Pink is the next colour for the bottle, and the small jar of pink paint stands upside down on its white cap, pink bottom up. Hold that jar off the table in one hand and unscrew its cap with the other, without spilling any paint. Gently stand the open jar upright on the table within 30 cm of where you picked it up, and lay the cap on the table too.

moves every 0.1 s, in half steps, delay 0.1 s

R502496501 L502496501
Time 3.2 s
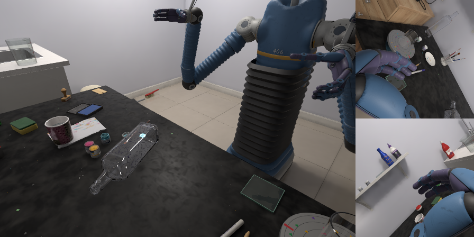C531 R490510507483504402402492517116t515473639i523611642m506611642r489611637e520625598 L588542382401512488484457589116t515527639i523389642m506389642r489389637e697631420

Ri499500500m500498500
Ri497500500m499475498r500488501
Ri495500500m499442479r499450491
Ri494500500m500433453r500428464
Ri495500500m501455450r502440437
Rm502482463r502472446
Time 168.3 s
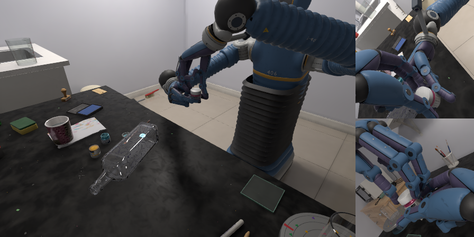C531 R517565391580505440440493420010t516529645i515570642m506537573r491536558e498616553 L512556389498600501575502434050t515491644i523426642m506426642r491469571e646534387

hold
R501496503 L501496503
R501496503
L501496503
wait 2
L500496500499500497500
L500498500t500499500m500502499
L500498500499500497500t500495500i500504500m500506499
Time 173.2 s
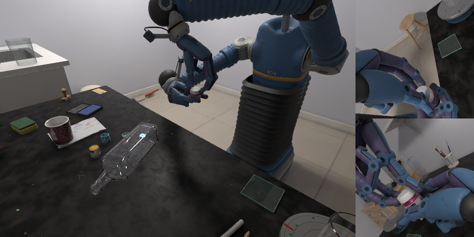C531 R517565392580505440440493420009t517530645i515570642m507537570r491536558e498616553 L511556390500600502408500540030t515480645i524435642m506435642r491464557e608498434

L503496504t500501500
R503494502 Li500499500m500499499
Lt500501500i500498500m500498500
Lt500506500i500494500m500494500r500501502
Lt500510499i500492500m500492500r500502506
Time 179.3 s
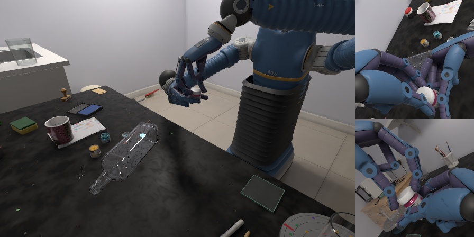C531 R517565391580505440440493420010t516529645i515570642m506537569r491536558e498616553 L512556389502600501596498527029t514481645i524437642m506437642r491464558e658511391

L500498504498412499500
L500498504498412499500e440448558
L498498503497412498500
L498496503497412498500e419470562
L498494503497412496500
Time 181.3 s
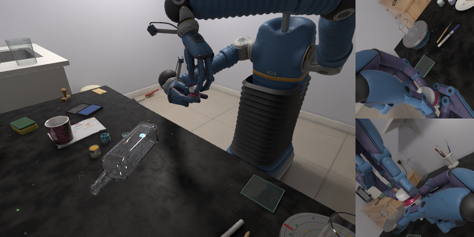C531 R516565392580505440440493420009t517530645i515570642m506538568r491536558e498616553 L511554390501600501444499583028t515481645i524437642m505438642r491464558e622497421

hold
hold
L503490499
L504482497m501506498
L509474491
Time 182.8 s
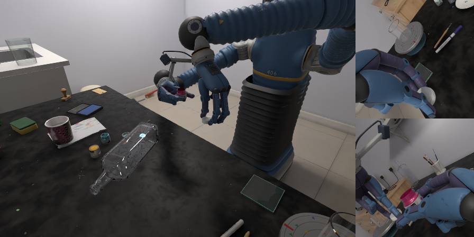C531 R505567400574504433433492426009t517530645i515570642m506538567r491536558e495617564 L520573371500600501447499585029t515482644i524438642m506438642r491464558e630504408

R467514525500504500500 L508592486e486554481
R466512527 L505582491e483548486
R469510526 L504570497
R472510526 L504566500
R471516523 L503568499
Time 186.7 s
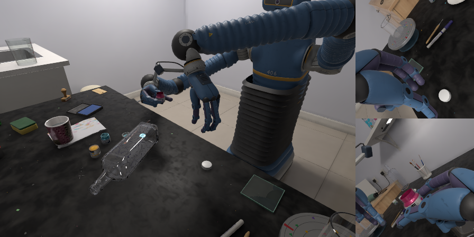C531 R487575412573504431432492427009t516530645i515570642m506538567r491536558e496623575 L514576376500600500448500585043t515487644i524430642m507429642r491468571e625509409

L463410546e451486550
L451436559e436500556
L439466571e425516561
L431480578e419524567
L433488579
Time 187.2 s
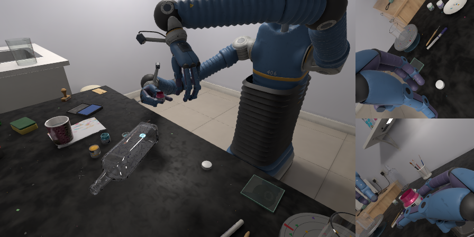C531 R487575412573504431432492427009t516530645i515570642m506538567r491536558e496623575 L500560392500600500448500585043t515487644i524430642m507429642r491469570e614504423

Rt500512499 L435494578e419554558
L440500570e422574548
L451510555e434574541
L467514539e447560532
L486508522
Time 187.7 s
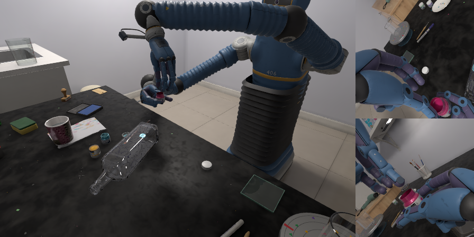C531 R487575412573504431432492427008t516531645i515570642m506538567r491536558e496623574 L483561410501600500448500585043t515487644i524430642m507429642r491469570e596515436

L498502508
hold
hold
L504504500
L504512500e484530500
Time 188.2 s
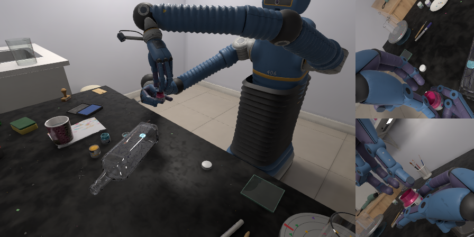C531 R487575412573504431432492427008t516531645i515570642m506538567r491536558e496623575 L481562412500600500448500585043t515487644i524430642m507429642r491469570e594518438

L504518500e484538496
L504520500501500498500e486536501
L504516500e485528506
R503494502 L504510500e484522507
L504506500
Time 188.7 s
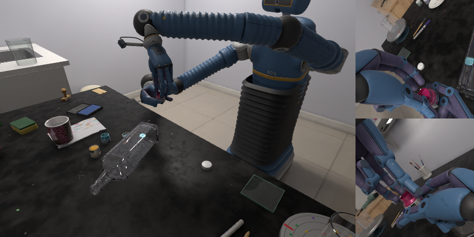C531 R487575412573504431432492427008t516531645i515570642m506538567r491536558e496623574 L482567412501600500448500585043t515487644i524430642m507429642r491469570e593522435

hold
hold
Lt500499500i500502500m500501500
Lt500495500i500505500m500504500
Li500505500m500504500
Lt500495500i500505500m500504500
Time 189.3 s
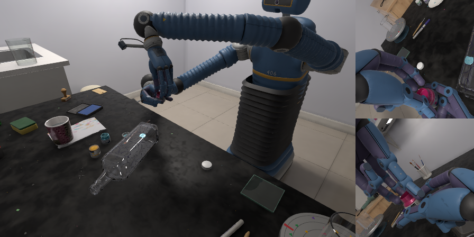C531 R487575412573504431432492427008t516531645i515570642m506538567r491536558e496623575 L482568412501600500448500585040t515486644i524432642m506431642r491469570e593523435

Lt500495500i500505500m500504500
Lt500495500i500505500m500504500
Lt500495500i500505500m500504500
Lt500501500i499500500m500504501
Lt500499500i499502499m499500500
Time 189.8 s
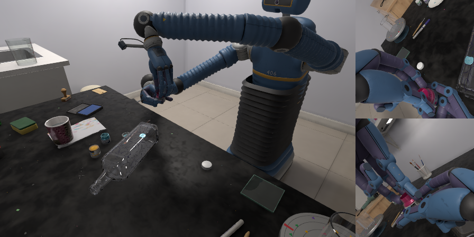C531 R487575412573504431432492427008t516531645i515570642m506538567r491536558e496623575 L482568412501600500448500585027t515479644i524438643m506437642r491469570e593523435

Lt500492500i499505498m500503498r500500499
Lt500485500i499508497m500505497r500500496
Li499507498
Lt501487500i499508498m500506498r500500496
Lr500499496
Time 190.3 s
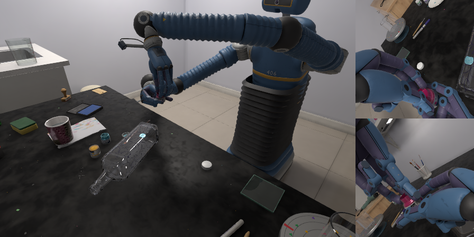C531 R487575412573504431432492427009t516531645i515570642m506538567r491536558e496623575 L482568412501600500448500585024t514477644i524438642m506438642r491468567e593523435

hold
Lr500499497
Lr500499497
hold
Lr500499497
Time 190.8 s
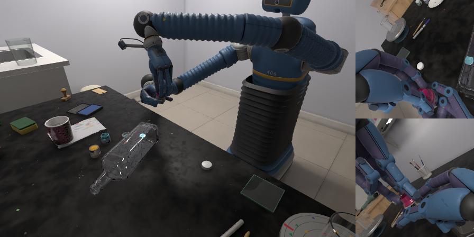C531 R487575412573504431432492427009t516531645i515570642m506537567r491536558e496623575 L482568412501600500448500585024t515477644i524439643m506438642r491467562e593523435

hold
Lr500498498
hold
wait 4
Rt500506499i501491498m500500499
Rt501500500i500499500m500500499
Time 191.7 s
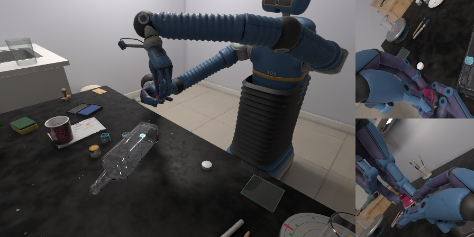C531 R487575412573504431432492427009t516530645i515570642m506538567r491536558e496623575 L482568412501600500448500585024t515477644i524439643m506438642r491465558e593523435

Rt500499500i500501500m500500499
Rm500500499
Rt499500500
Rt499499500i500500499 Lt503488501
Rt499495501i500504500m500500501r500500501
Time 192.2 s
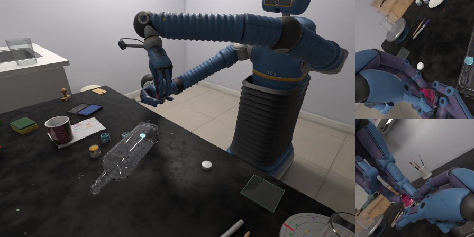C531 R487575412573504431432492427013t517528645i515573643m506537567r491536558e496623575 L482568412501600500448500585024t514477644i524439643m506438642r491465558e593523435

Rt498484500i500508500m501500504r500498506
Rt498479498i500511499m501498507r500496508
Rt498481497i500509499m501500505r500496508 Lt500488499
Ri500504500m500497506r500498506
Rt500495499i500499500m500498505r500500504 Lt500487500i498509497
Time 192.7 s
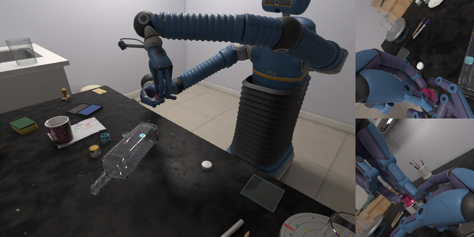C531 R487575412573504431432492427040t515506644i515585642m507536573r491531566e496623575 L482568412501600500448500585024t516477645i524438643m506438642r491465558e593523435

Rm500498505r500500503
Ri500497500m500499505
Ri500497500m500500504r500500501 Lt501487500
Ri500497500m500500504
Rm500500504
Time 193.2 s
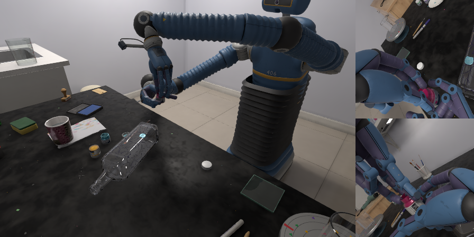C531 R487575412573504431432492427041t516502643i515582642m506534579r491531570e496623575 L482568412501600500448500585024t515477645i524438643m506438642r491465558e593523435

R498496499
R492498498
R479500504m500500501
R464500519m500500499
R455496532
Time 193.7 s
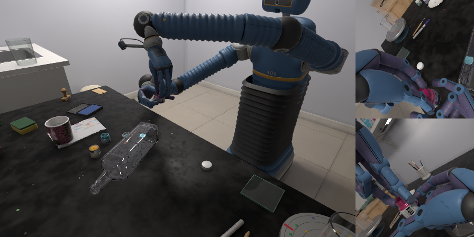C531 R483576413573504431432492427040t516502643i515581642m506534582r491531570e496623574 L482568412501600500448500585024t515477645i524438643m506438642r491465558e593523435

R451490542502502501500m500500499
R449480554507502508500
R449464570516500516500e470448550
R450450580520500521500e465430558
R450448584521500523500e469428556
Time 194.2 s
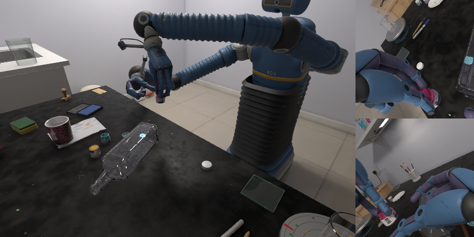C531 R469572428571515432432492427040t516502643i515581642m506535581r491531570e492618583 L482568412501600500448500585024t515477645i524438643m506438642r491465558e593523435

R451452583521500523500e474434550 L504510500
R451452578521500523500 L503532499
R458456571520500521500 L503552499
R466462561518500517500 L503564499
R476472542511500513500 L504572500t500486499m500506497e486566488
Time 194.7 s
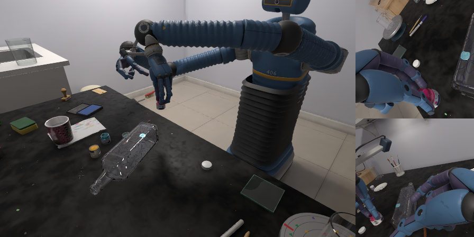C531 R456562448566540436433493426040t516502643i515581642m506535581r491531570e485600597 L482576412501600500448500585024t515477645i524438643m506438642r491465558e594526433

R490484517505498507500 L503574502t500485499
L503574499503500499500t501485500
L503570499
L503560502
L503548502
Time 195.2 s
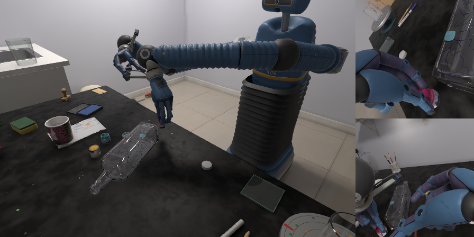C531 R453560452564546439434492425040t516502643i515581642m506535581r491531570e484595600 L481597412502600501448500585024t514477645i524438643m506438642r491465558e593539428

R503494502 L503530499
L503512499
hold
hold
hold
L504502500
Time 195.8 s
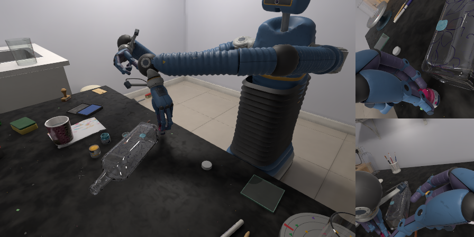C531 R453560453564546439434492425040t516502643i515581642m506535581r491531570e484595600 L481603412502600501448500585023t515477645i524438643m506438642r491465558e593544427

L504506500498500499500
L502508501
L502506501498500499500
L503506502
L504508500
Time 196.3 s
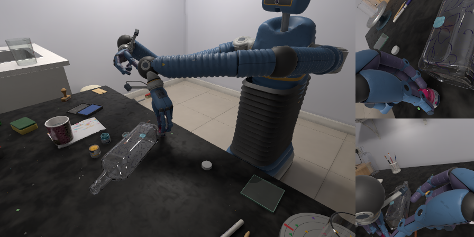C531 R453560453564546438434492425040t516502643i515581642m506535581r491531570e484595600 L481605412502600500448501585023t515477645i524438643m506438642r491465558e592545427

L503508499e488512514
L503506499e488510514
L504496500e487516511
Lt503483500i498510497m499507498e490514510
hold
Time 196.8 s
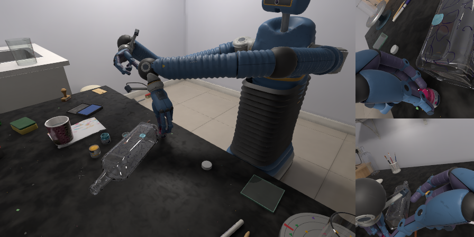C531 R453560453564546438434492425040t516502643i515581642m506535581r491531570e484596600 L482606412503600500448501585024t515477645i524438643m506438641r491465558e592546427

hold
L502496501
hold
Lt500489500i499508498m500505499
Lt500497500i500502499m500501499
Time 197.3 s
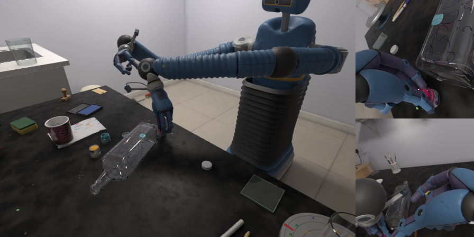C531 R453560453564546438434492425040t516502643i515581642m506535581r491531570e484596600 L481606412502600500448501585023t516476645i524438643m505438642r491465558e592546427

Lt500501500i500499500m500499500
hold
Lt500501500i500499500m500499500
Lm500499500
Lt500503500i500497500m500496500
Lt500508500i499493500m500493500r500502504
Lt500511499i500492499m500492500r500502506
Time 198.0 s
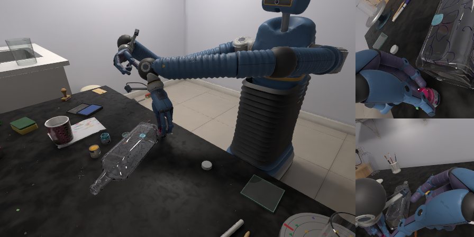C531 R453560453564546438434492425040t516502643i515581642m506535581r491531570e484596600 L481606412502600500448501585031t515480645i524434643m505434642r491465558e592546427

Lm501495500r500502507
Lr500501507
Lr500502506
L504494500
L504482500r500501502
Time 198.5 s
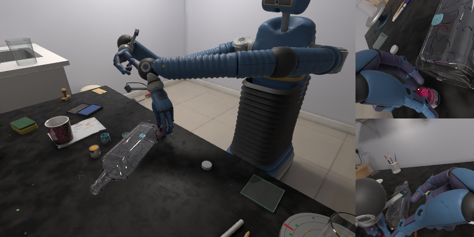C531 R453560453564546438434492425040t516502643i515581642m506535581r491531570e484596600 L481606412502600500448501585047t515490644i524427642m506427642r491468569e592546427

L503468499
L504454500
L512446500
L530436492e514466492
L547428485e531440481
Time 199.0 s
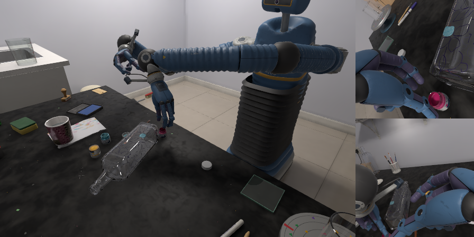C531 R453560453564545438434492425040t516502643i515581642m506535581r491531570e484596600 L483597412502600500448501585047t515490644i524427642m506427642r491469570e593542427

Re501504494 L559422480e541418480
L565422482e546412484
L566424480e548424484
L564428481e548438484
L556436481e539444492
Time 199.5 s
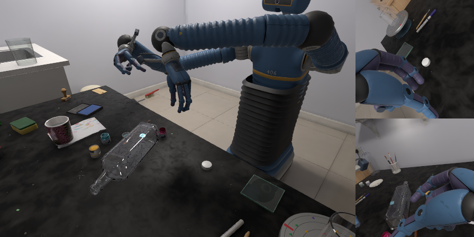C531 R453560453564546438434492425040t516502643i515581642m506535581r491531570e484595600 L499577407502600500448501585047t515490644i524427642m506427642r491469570e608519419

L546446484e528456500
L527468492e510480503
Le494506503
hold
hold
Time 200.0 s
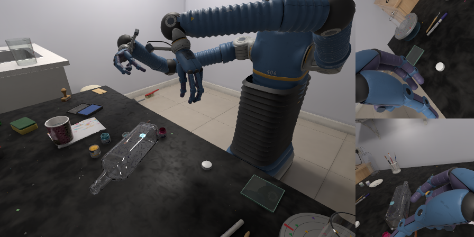C531 R453560453564546438434492425040t516502643i515581642m506535581r491531570e484595600 L506569404502600500448501585047t515490644i524427642m506427642r491469570e617508417

hold
hold
hold
hold
hold
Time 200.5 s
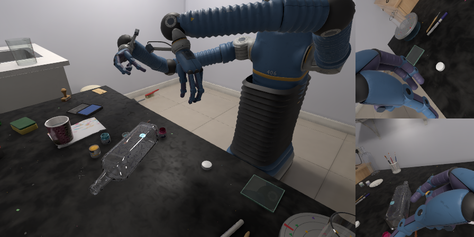C531 R454560453564546439434492425040t516502643i515581642m506535581r491531570e484596600 L506569404502600500448501585047t515490644i524427642m506427642r491469570e617508417

hold
L504496500
hold
hold
hold
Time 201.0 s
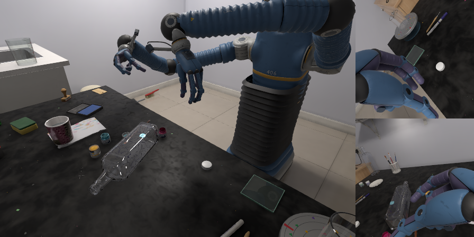C531 R453560453564546438434492425040t516502643i515581642m506535581r491531570e484596600 L506569404502600500448501585047t515490644i524427642m506427642r491469570e617508417

hold
hold
hold
hold
hold
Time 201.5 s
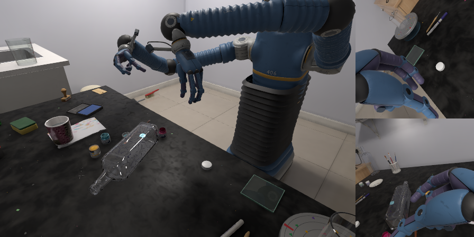C531 R453560453564546438434492425040t516502643i515581642m506535581r491531570e484596600 L506569404502600500448501585047t515490644i524427642m506427642r491469570e617508417

done
